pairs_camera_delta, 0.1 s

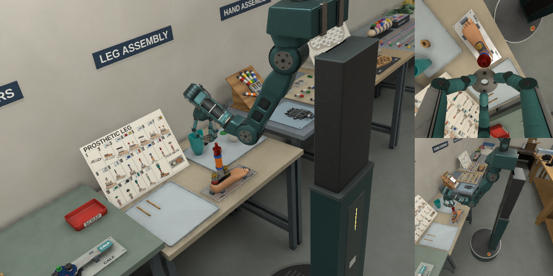R 4 -11 1671, 14 85 50, -36 52 -78, 39, tips 0 -25 150, 26 15 151, -24 14 151. Base. Camera 1119, -14 -86 -50

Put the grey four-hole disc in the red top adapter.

position x=-1 y=+0 z=+1 rotation rx=+0.0 ry=+0.0 rz=+0.0 grip=-15 thumb thumb_x=+0 thumb_y=+17 thumb_z=-8 index index_x=-25 index_y=-14 index_z=-13 middle middle_x=+24 middle_y=-14 middle_z=-13 | base forward=+0 left=+0 turn_left=+0.0
